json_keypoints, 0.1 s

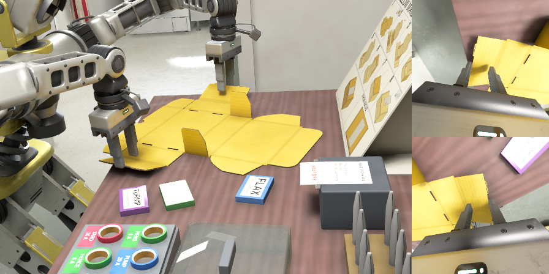R 318 -170 855, 1 7 -100, -26 -96 -7, 38. L 433 248 857, -2 -7 -100, -26 -96 7, 38. Base. Camera 793 -1135 1377, -27 86 -42, 96 25 -9
{"right": {"points": [316.3, -178.0, 975.1, 325.5, -142.2, 857.4, 310.4, -197.8, 853.5]}, "left": {"points": [435.0, 256.2, 976.7, 425.5, 220.6, 858.9, 440.3, 276.1, 855.1]}, "base": [0.0, 0.0, 0.000]}

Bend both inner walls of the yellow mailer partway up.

{"right": {"points": [319.6, -166.9, 991.7, 330.4, -127.2, 875.6, 315.8, -180.9, 869.4]}, "left": {"points": [430.5, 244.5, 991.8, 420.3, 205.2, 875.5, 434.8, 258.8, 869.5]}}
